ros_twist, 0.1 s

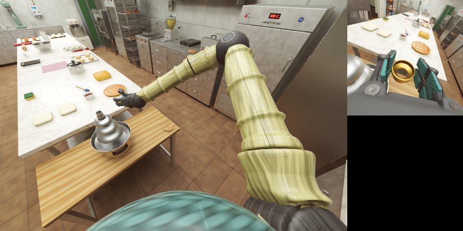R 877 107 363, 76 50 -41, 55 -84 1, 54. Camera 129 -25 862, 69 -22 -69, -30 -95 0

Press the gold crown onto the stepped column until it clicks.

twist: {linear: {x: -0.102, y: 0.135, z: 0.175}, angular: {x: -0.01, y: 0.00, z: 0.18}}
gripper: {position: 0.044}
